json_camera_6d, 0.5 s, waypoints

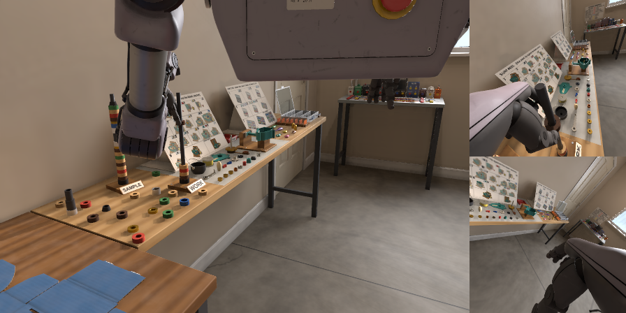R 412 -154 930, 2 95 30, 0 -30 95, 96, tips 15 -12 123, 26 105 124, 5 106 125, -16 106 122, -40 102 103. L -187 -119 1099, 39 87 30, 17 25 -95, 14, tips 14 -26 124, 22 -67 126, 5 -44 67, -12 -41 60, -27 -39 54. Base. Camera 445, -2 -95 -30
{"right": {"position": [0.412, -0.154, 0.930], "rotation": [-1.000, 0.019, 0.009, 0.002, -0.298, 0.954], "gripper": 0.096, "thumb": [0.015, -0.012, 0.123], "index": [0.026, 0.105, 0.124], "middle": [0.005, 0.106, 0.125], "ring": [-0.016, 0.106, 0.122], "little": [-0.040, 0.102, 0.103]}, "left": {"position": [-0.187, -0.119, 1.099], "rotation": [0.902, -0.428, 0.052, 0.174, 0.250, -0.953], "gripper": 0.014, "thumb": [0.014, -0.026, 0.124], "index": [0.022, -0.067, 0.126], "middle": [0.005, -0.044, 0.067], "ring": [-0.012, -0.041, 0.060], "little": [-0.027, -0.039, 0.054]}, "base": [0.000, 0.000, 0.000]}

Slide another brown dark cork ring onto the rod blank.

{"right": {"position": [0.412, -0.154, 0.930], "rotation": [-1.000, 0.019, 0.009, 0.002, -0.299, 0.954], "gripper": 0.096, "thumb": [0.015, -0.012, 0.123], "index": [0.026, 0.105, 0.124], "middle": [0.005, 0.106, 0.125], "ring": [-0.016, 0.106, 0.122], "little": [-0.040, 0.102, 0.103]}, "left": {"position": [-0.185, -0.014, 1.131], "rotation": [0.902, -0.428, 0.053, 0.176, 0.254, -0.951], "gripper": 0.000, "thumb": [0.016, -0.035, 0.122], "index": [0.021, -0.058, 0.124], "middle": [0.005, -0.045, 0.063], "ring": [-0.012, -0.043, 0.056], "little": [-0.027, -0.040, 0.051]}, "base": [0.000, 0.000, 0.001]}
